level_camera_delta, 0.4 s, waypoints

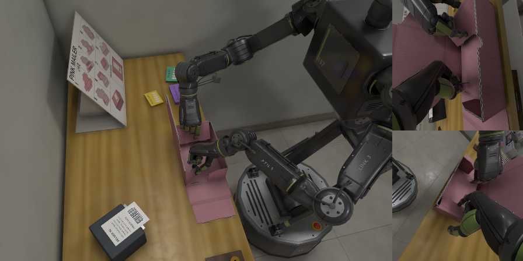R 22 872 739, -3 98 18, 18 18 -97, 40, tips 15 10 125, 15 87 125, 6 43 74, -10 40 66, -22 40 59. L 30 880 558, -32 86 -39, 77 0 -64, 0, tips 15 -39 123, 17 -50 125, 7 -45 63, -10 -43 56, -22 -42 51. Base. Camera 1680, 3 77 64, 100 -4 0

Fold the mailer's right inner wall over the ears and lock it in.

R500504500501498500496t500505500i500500500m500500500r500500500l500500500 L500500500500500499500t506470485i507531481m500500500r500500500l501500501 B500500500
